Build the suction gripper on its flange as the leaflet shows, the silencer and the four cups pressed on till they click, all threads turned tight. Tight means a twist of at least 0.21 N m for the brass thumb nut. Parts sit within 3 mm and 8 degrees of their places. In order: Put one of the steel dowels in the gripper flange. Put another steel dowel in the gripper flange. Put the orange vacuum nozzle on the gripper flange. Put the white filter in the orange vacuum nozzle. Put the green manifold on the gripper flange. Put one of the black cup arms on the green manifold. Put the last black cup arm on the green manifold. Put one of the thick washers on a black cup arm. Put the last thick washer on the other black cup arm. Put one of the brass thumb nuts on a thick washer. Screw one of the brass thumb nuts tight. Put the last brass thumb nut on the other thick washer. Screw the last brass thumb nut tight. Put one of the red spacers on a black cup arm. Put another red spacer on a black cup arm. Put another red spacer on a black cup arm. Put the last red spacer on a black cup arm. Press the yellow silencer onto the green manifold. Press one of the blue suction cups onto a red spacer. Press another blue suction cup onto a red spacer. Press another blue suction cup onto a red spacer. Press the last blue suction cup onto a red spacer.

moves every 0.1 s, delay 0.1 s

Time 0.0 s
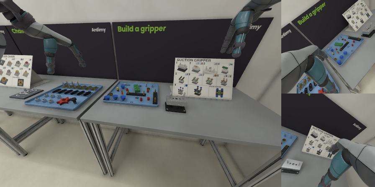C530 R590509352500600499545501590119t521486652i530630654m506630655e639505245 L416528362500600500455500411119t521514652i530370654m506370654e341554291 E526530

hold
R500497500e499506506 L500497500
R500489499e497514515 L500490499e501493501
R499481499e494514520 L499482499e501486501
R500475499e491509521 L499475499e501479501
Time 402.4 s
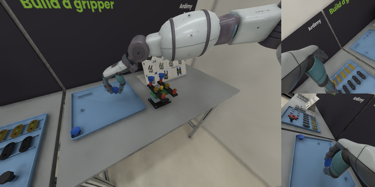C542 R473580349493600501401493515022t521534653i534575655m509576654e612506327 L347523278500600500525500403119t521514652i530370654m506370654e338551177 E485542

R553486499e549508472
R554487498e547511470
R554486499e545512468
R553485499e543514467
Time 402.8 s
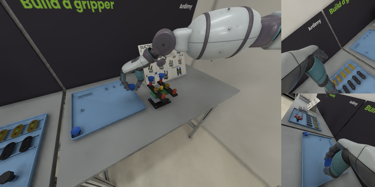C542 R495574348493600502401493515022t521534653i534575655m509576654e634510314 L347523278500600500525500403119t521514652i530370654m506370654e338551177 E485542

R553486499e540516466
R553486498e536515465
R554486499e534517464
R553487499e531521465
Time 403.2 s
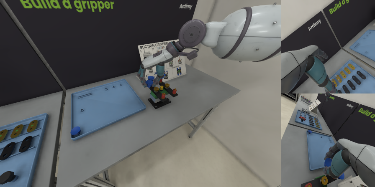C542 R518568348493600502401493515022t521534653i534575655m509576654e651517298 L347523278500600500525500403119t521514652i530370654m506370654e338551177 E485542

R552489499e528523466
R550492499
R545496499
R538500500
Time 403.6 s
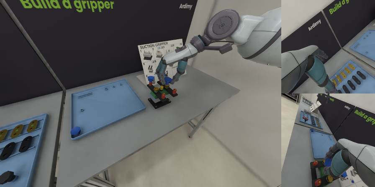C542 R539564347493600501401492515022t521534653i534575655m509576654e662527284 L347523278500600500525500403119t521514652i530370654m506370654e338551177 E485542

R528507500
R518513500
R509514500
R503511500
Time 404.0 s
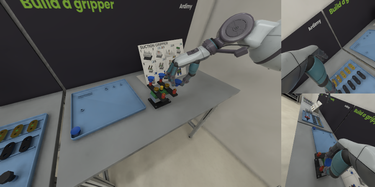C542 R548569347493600501401493515022t521534653i534575655m509576654e666531277 L347523278500600500525500403119t521514652i530370654m506370654e338550177 E485542

R500506500500500499500
hold
hold
hold
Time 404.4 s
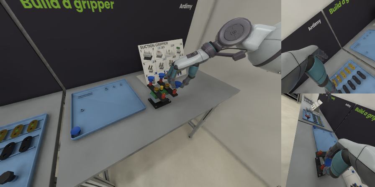C542 R548570347494600501401494515022t521534653i534575655m509576654e666531277 L347523278500600500525500403119t521514652i530370654m506370654e338550177 E485542

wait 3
R499502500
R498504500
R498506500
R499506501
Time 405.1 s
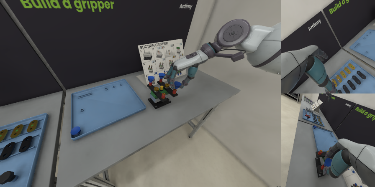C542 R547571346494600501401494515022t521534653i534575655m509576654e665531278 L347523278500600500525500403119t521514652i530370654m506370654e338550177 E485542

R500506501
R500504500
R500502500
R500501500
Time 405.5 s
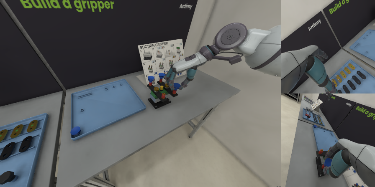C542 R547573347494600501401494515022t521534653i534575655m509576654e665532278 L347523278500600500525500403119t521514652i530370654m506370654e338550177 E485542

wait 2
Rt502514497i498492498m500495499
Rt501505499i499497499m500498499
Rt500499500i500501500m500501500
hold
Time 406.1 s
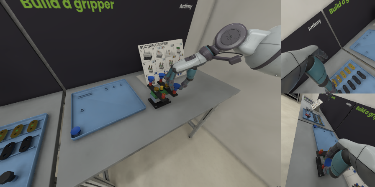C542 R547573347494600501401494515025t521532653i534576655m509578654e665532278 L347523278500600500525500403119t521514652i530370654m506370654e338550177 E485542

Rt500499500i500501500m500501500
Rm500501500
Rt500497500i500503500m500503500
Rt500494500i500509500m500508500
Rt500491499i500514499m500511500
Rt501492499i499513499m500511500
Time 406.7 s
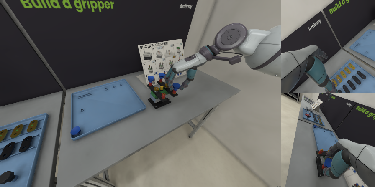C542 R547573347494600501401494515039t521526653i534585655m509585654e665532278 L347523278500600500525500403119t521514652i530370654m506370654e338550177 E485542

Rt501496500i499507500
Rt501500500
hold
hold
R500493500t500501500
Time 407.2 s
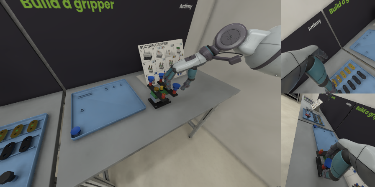C542 R547573347494600501401494515049t522523653i533592655m509592654e665532278 L347523278500600500525500403119t521514652i530370654m506370654e338550177 E485542

R500485500
R500481500
R498482500
R493487501500500502500
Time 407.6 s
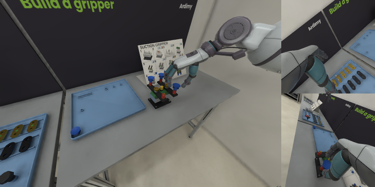C542 R547567347494600501401494515048t522524653i533592655m509592654e665530279 L347523278500600500525500403119t521514652i530370654m506370654e338550177 E485542

R487493502500500503500
R483497503501500504500e496492506
R482499503501500504500e496493507
R487501502501500504500
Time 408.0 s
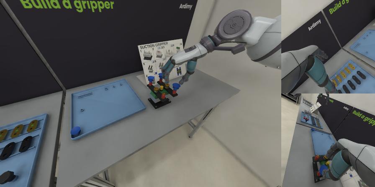C542 R541564348489599502402489515048t522524653i533592655m509592654e663528282 L347523278500600500525500403119t521514652i530370654m506370654e338550177 E485542

R492506501
R497508501
R499509501500500501500
R501508500
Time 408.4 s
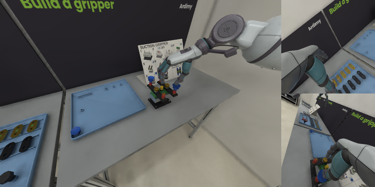C542 R538567348487599502402487515048t522524653i533592655m509592654e663529282 L347523278500600500525500403119t521514652i530370654m506370654e338550177 E485542

R502507500
R502509500
R501511500t499497501
R501510501
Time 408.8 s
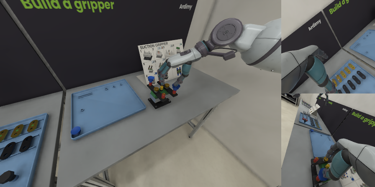C542 R539568348487599502402487515045t522527652i533592655m509592654e663529282 L347523278500600500525500403119t521514652i530370654m506370654e338551177 E485542

Rt499495502
Rt499494502
Rt499493502
R500509501t499491501i500501500m500501500
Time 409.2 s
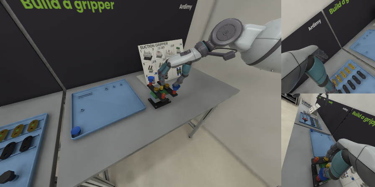C542 R539568348488599502402487515044t522528653i533592655m509592654e663529283 L347523278500600500525500403119t521514652i530370654m506370654e338551177 E485542

R500502501t498486501i500505500m500505500
R500494501t499481500i500508499m500508500
R498485500500501502500t499476500i500510500m500510501
R493480498500503502500t500485499i500511500m500511500
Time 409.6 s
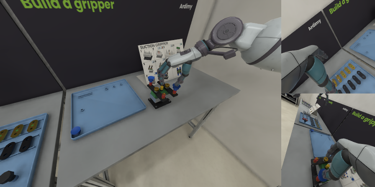C542 R538566348487599502402487515064t521513654i533598654m509598654e663528282 L347523278500600500525500403119t521514652i530370654m506370654e338550177 E485542

R481483493501506501500t501494499i500511500m500511500
R470490489501510501500t501501500i500507500
R460498485501513502500e490486513
R454503483501515503500m500501500e486484518
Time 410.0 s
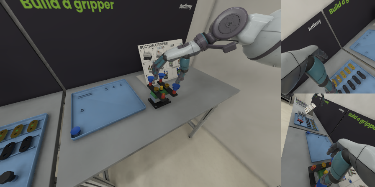C542 R529560345486599504405485526085t521504653i533610655m509610654e660524287 L347523278500600500525500403119t521514652i530370654m506370654e338550177 E485542

R451506482501516503500e483481523
R450509481501516503500
R450510481502516503500
R450512481502516503500
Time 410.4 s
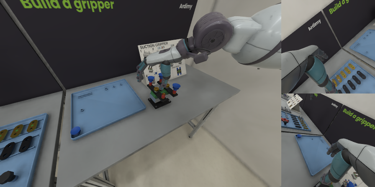C542 R508563338484598508414482548085t521505653i533610655m509610654e650516299 L347523278499600500525500403119t521514652i530370654m506370654e338550177 E485542

R449511481502517502500e451476547
R449511482502517502500e442476550
R450511482502516502500
R451511482502516502500
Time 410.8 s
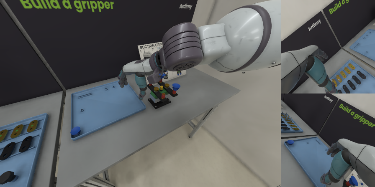C542 R487568330484598514429479567085t521505653i533610655m509610654e626507319 L347523278499600500525500403119t521514652i530370654m506370654e338550177 E485542

R453511483502515502500
R454510483503515501500
R454510483503515501500e408491532
R453510483502515501500e405491523
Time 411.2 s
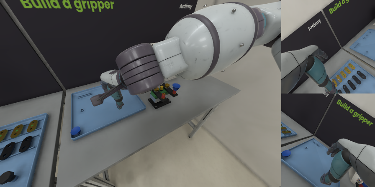C542 R467572323486597520447476581085t521505653i533610655m509610654e590503336 L347523278499600500525500403119t521514652i530370654m506370654e338550177 E485542

R453511483502516500500e403494516
R453512483503516500500e402499509
R453513483503515500500e407502502
R454514484502515500500e413507496
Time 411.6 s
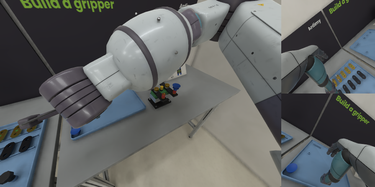C542 R448577316490596526467472590085t521505653i533610655m509610654e550502340 L347523278499600500525500403119t521514652i530370654m506370654e338550177 E485542

R458516485502514500500e421511491
R464516487502512500500e433500485
R472517490502509500500e448490483
R481516493502506500500e463503489
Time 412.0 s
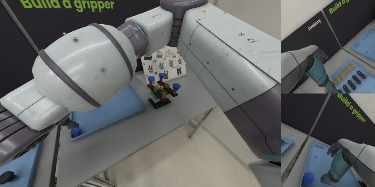C542 R431583310495596529485470594085t521505653i533610655m509610654e521503334 L347523278500600500525500403119t521514652i530370654m506370654e338550177 E485542

R489515495501504500500e478519498
R495514499
R499510501
hold
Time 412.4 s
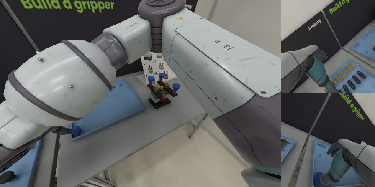C542 R427590309497595530490469595085t521505653i533610655m509610654e515509334 L347523278500600500525500403119t521514652i530370654m506370654e338550177 E485542

R500500499
hold
hold
hold
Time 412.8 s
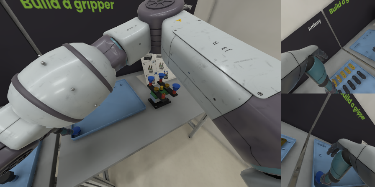C542 R427590309497595531490469595085t521505653i533610655m509610654e515509334 L347523278500600500525500403119t521514652i530370654m506370654e338551177 E485542

hold
hold
R500505500e500507502
R500510500e501516505
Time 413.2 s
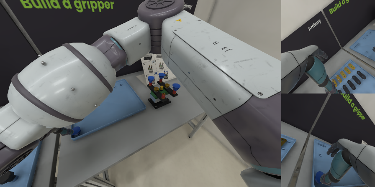C542 R427591309497595531490469595085t521505653i533610655m509610654e515510334 L347523278500600500525500403119t521514652i530370654m506370654e338551177 E485542

R500511501
R500508503
R499504505e500496499
R499501508e502488498
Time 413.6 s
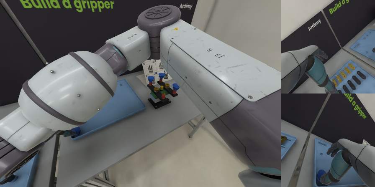C542 R426594310497595530490469595085t521505653i533610655m509610654e515513335 L347523278500600500525500403119t521514652i530370654m506370654e338550177 E485542

R499501511
R499501512t500501500
R499501512
R499501512
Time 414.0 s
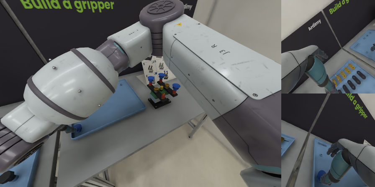C542 R426594315497595530490470595086t521504653i533610655m509610654e517511336 L347523278500600500525500403119t521514652i530370654m506370654e338551177 E485542

R499501510
R499500507t500502500
R500501504
hold
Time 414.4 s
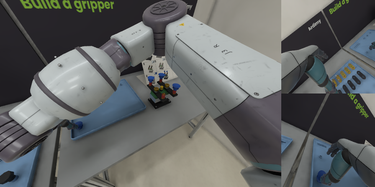C542 R426594318497595530490470595084t521506653i533610655m509610654e519511336 L347523278500600500525500403119t521514652i530370654m506370654e338551177 E485542

hold
hold
R500495500i500497500m500496500
R500491499500500500500i500493500m500493500e502492499
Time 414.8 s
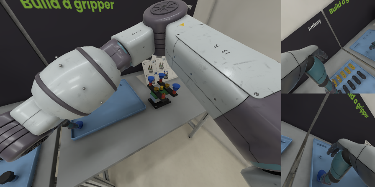C542 R426594318497595530490470595083t521506653i533610655m509610654e519511336 L347523278500600500525500403119t521514652i530370654m506370654e338551177 E485542

R500491497498500500500i500490500m500490500e504493500
R501494494495500500500i500489500m500489500e505498501
R502497492492500499500i500489500m500489500
R503499490489500499500t500506500i500499500m500499500
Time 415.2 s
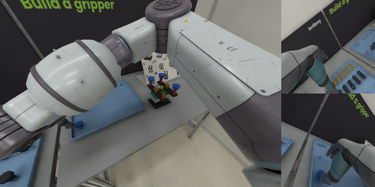C542 R426591315497597524489476596070t521507653i533597655m509597655e521510337 L347523278500600500525500403119t521514652i530370654m506370654e338551177 E485542

R503500489489500499500t500502500i500499500m500499500
R502502490490500499500t500504500i500498500m500498500
R501505492492500499500t500505500
R501508494494500499500t500509500
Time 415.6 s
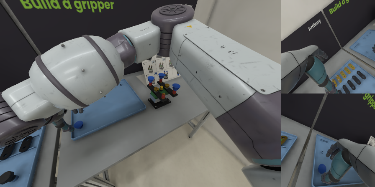C542 R427592310499600510489490599063t521511653i533594655m509594654e525514339 L347523278500600500525500403119t521514652i530370654m506370654e338551177 E485542

R501509497496500499500t500511500
R500509499t500506500e500504501
Rt500505500
R500501499t500504500i500497500m500498500
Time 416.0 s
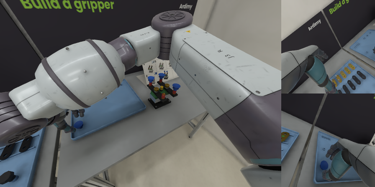C542 R427595309500600506489494599053t521520653i533593655m509593654e525516339 L347523278500600500525500403119t521514652i530370654m506370654e338551177 E485542

Rt501510499i500494499m500495499
Rt500501500i500500499m501500500
Ri500502500m500502500
hold
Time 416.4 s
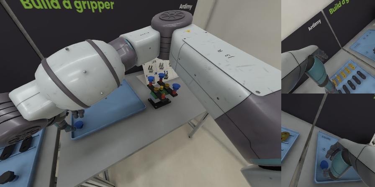C542 R428595309500600506489494599047t522525653i533591654m509592654e525516339 L347523278500600500525500403119t521514652i530370654m506370654e338551177 E485542

hold
R498505501
R497511502
R497514502
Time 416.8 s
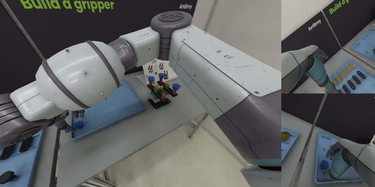C542 R427597310500600506489494599050t521523653i533593655m509593654e524518339 L347523278500600500525500403119t521514652i530370654m506370654e338551177 E485542

R499514501
R500513501
R500511500e499503501
R500508500
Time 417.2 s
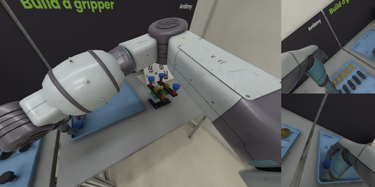C542 R426603310500600506489494599050t521523653i533593655m509593654e523520339 L347523278500600500525500403119t521514652i530370654m506370654e338550177 E485542

R500506500
hold
hold
hold
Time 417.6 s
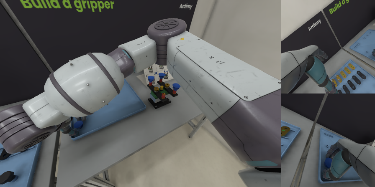C542 R426604310500600506489494599050t521523653i533593655m509593654e523521339 L347523278500600500525500403119t521514652i530370654m506370654e338550177 E485542

Rt500504500i500497500m500497500
Rt500505500i500495500m500495500
Rt500505500i500495500
Rt500504500i500495500m500495500
Rt500504500i500495500m500495500
Rt500504500i500495500m500495500
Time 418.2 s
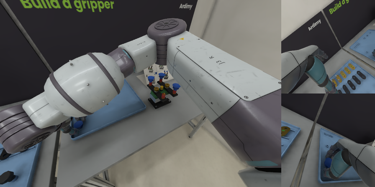C542 R426604310500600506489494599038t522529653i533587655m509587654e523521339 L347523278500600500525500403119t521514652i530370654m506370654e338550177 E485542

Rt500504500i500495500m500495500
Rt500504500i500495500m500495500
Rt500504500i500495500m500495500
Rt500504500i500495500m500495500
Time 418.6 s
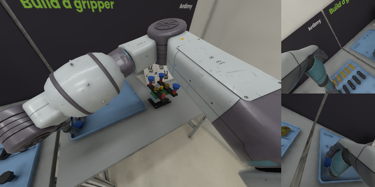C542 R426604310500600506489494599027t522533653i533580655m509581654e523521339 L347523278500600500525500403119t521514652i530370654m506370654e338550177 E485542

Rt499500500i500499500m501500500
Rt500507498i500497499m500498499
Rt501513496i499495498m500495497
Rt502518495i499492498m499492497
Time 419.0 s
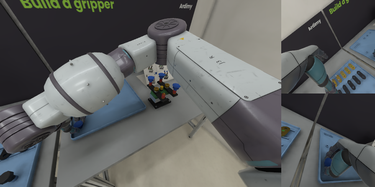C542 R426604310500600506489494599024t522535653i534579655m509580654e523521339 L347523278500600500525500403119t521514652i530370654m506370654e338550177 E485542

R501496500
R502489500500499500500t501516496i499491497m499492497
R509481502500496500500
R519477505500493500500e529482504
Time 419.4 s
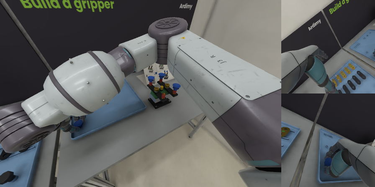C542 R427601310499600506488494599022t522536653i534578654m509579654e526519340 L347523278500600500525500403119t521514652i530370654m506370654e338550177 E485542

R529475508500489500500e545480506
R538476510500486500500e561480507
R545479511500483500500e573485505
R547480513500482500500e580489501
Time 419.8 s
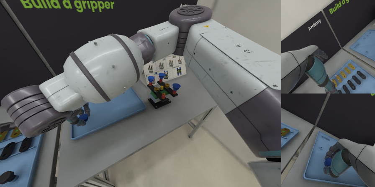C542 R443590314498600507467493594022t522536653i534578654m508579654e550511342 L347523278500600500525500403119t521514652i530370654m506370654e338551177 E485542

R548482513499482500500e583493495
R548483513499482500500e588497490
R548484513499482500500e587499483
R548485513499482500500e587504477
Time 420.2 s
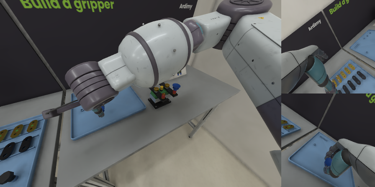C542 R461584319497600506446494584022t522536653i534578654m508579654e586508338 L347523278500600500525500403119t521514652i530370654m506370654e338551177 E485542

R548484513500482500500e585504470
R548484513500482500500
R547484513499482500500
R547484514499482500500
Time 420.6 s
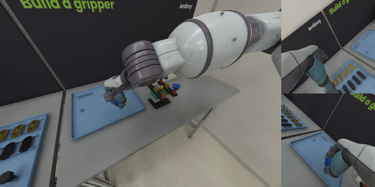C542 R484576325495600505423494564022t522536653i534578654m508579654e621512324 L347523278500600500525500403119t521514652i530370654m506370654e338551177 E485542

R548484514499483500500e562513455
R548484514499483500500e556512454
R547484514499482500500e546514457
R547485514499482500500e539516460
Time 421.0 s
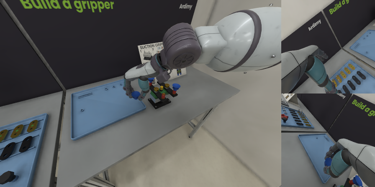C542 R502570330494600504411493544022t522536653i534578654m508579654e645518305 L347523278500600500525500403119t521514652i530370654m506370654e338551177 E485542

R545487514499483500500
R543490514499484499500
R539494512499485499500
R534498510499487499500
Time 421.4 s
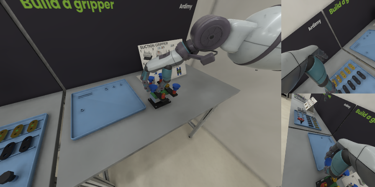C542 R520565335493600502402493521022t522536653i534578654m508579654e657525292 L347523278500600500525500403119t521514652i530370654m506370654e338551177 E485542

R526504508499490499500
R518510506499493499500
R510513504499496499500
R504512501
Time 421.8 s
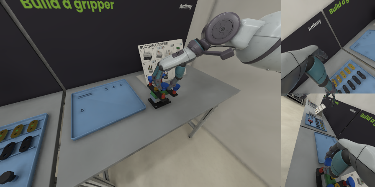C542 R531567338493600501401493507022t522536653i534578654m508579654e660529288 L347523278500600500525500403119t521514652i530370654m506370654e338551177 E485542

R501508500
R500503500500500499500
hold
hold
